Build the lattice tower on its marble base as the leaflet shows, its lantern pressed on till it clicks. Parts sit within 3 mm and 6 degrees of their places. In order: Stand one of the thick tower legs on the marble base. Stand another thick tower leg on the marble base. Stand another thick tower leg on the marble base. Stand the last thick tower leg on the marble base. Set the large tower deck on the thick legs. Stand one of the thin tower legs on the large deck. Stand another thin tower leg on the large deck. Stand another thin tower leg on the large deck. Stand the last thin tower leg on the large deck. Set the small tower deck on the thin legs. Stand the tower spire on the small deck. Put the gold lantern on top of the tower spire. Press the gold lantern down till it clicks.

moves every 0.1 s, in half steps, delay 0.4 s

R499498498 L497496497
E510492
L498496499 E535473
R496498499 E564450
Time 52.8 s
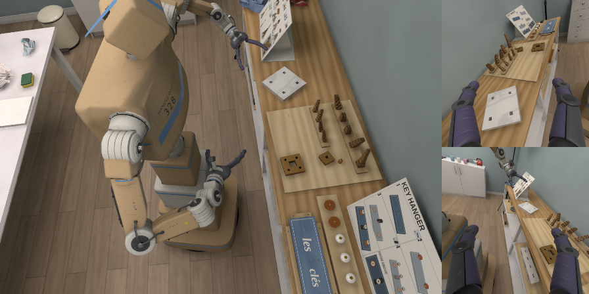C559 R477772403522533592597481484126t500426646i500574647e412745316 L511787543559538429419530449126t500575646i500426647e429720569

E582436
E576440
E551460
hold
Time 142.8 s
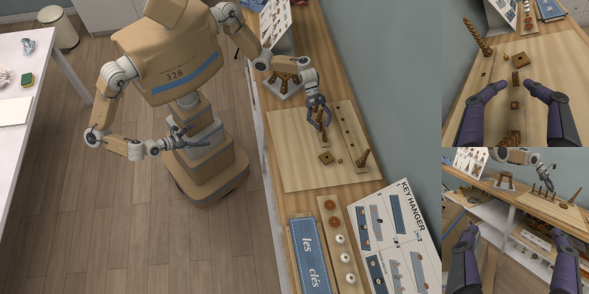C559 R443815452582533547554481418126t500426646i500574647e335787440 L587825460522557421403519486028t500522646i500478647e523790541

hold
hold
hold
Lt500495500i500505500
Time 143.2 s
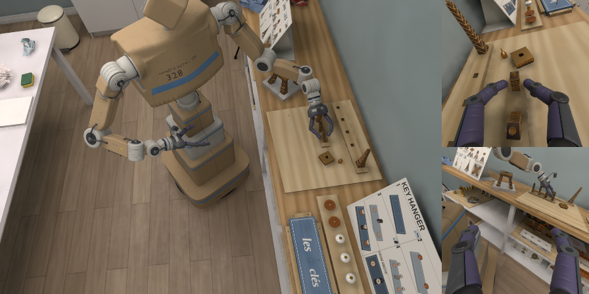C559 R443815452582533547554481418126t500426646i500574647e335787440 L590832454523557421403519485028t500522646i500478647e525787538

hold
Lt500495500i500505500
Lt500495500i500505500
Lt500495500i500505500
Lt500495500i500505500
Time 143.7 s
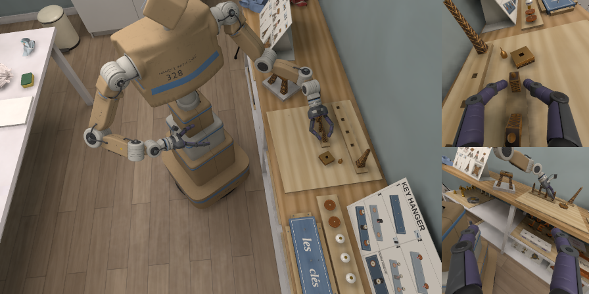C559 R443815452582533547554481418126t500426646i500574647e335787440 L590833454523557421403520485023t500520646i500480647e525787538

Lt500496498i500507497
Lt500486493i500522489
Lt500477487i500534480
Lt500475486i500536478
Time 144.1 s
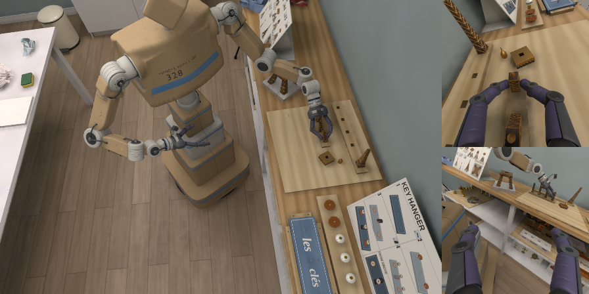C559 R443815452582533547554481418126t500426646i500574647e335787440 L590833454523557421403520485014t500515646i500484647e525787538

L498488500
L498472500
L498452502
L498432502
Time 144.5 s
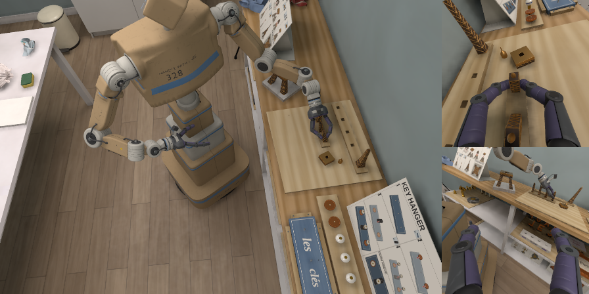C559 R443815452582533547554481418126t500426646i500574647e335787440 L590833454523557421403520485010t500513645i500486646e525787538

L499416508500498500500
L501408520500492500500
L506422544500482500500
L510448569500470500500
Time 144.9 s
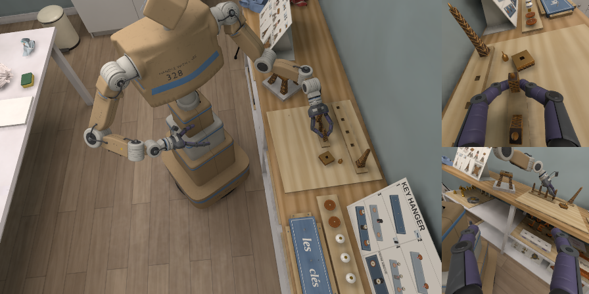C559 R443815452582533547554481418126t500426646i500574647e335787440 L590826454524557421403520485010t500513645i500486646e525788537

L514472585498464500500
L515478593498462500500
L515480593500460500500
L515480591500460500500
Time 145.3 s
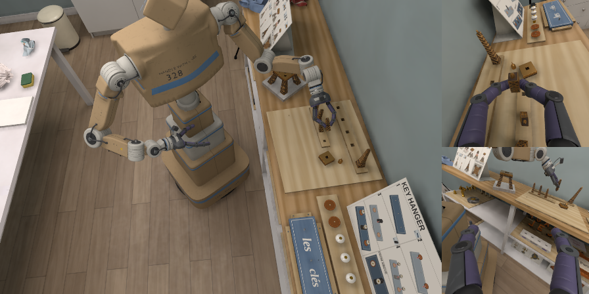C559 R443815452582533547554481418126t500426646i500574647e335787440 L591810460531557424405520476010t500513645i500486646e522790539

L517480591500460500500
L517480592500460500500
L517480591500460500500
L517480592500458500500
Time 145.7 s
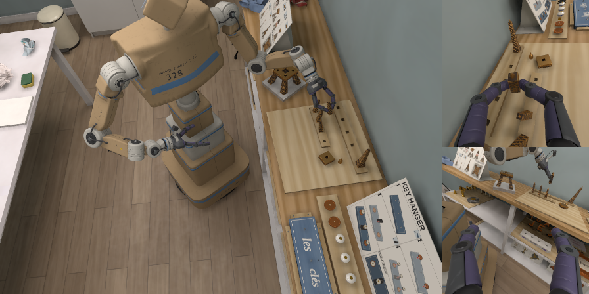C559 R443815453582533547554481418126t500426646i500574647e335787440 L595806479551557435415520451010t500513645i500486646e514797545

L517480592500458500500
L515480591500460500500
L517478591500460500500
L517478592500458498500
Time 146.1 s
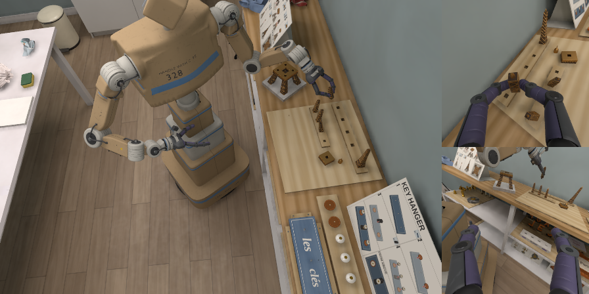C559 R443815452582533547554481418126t500426646i500574647e335787440 L599802499567556452433520429010t500513645i500486646e508800550

L517478592500458498500
L517480592502460500500
L519480590502460500500
L519478588500460500500
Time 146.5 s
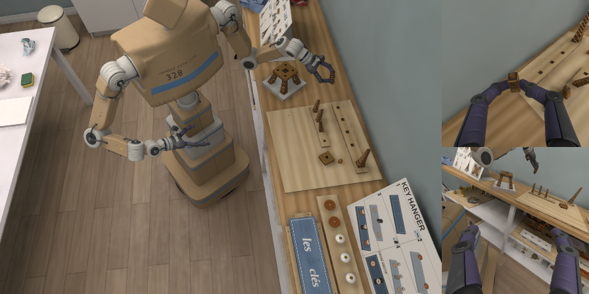C559 R443815452582533547554481418126t500426646i500574647e335787440 L603798518578557473456519412010t500513645i500486646e509800564

L519478588500460500500
L519478588500460500500
L516480581500464500500
L512482571500468500500
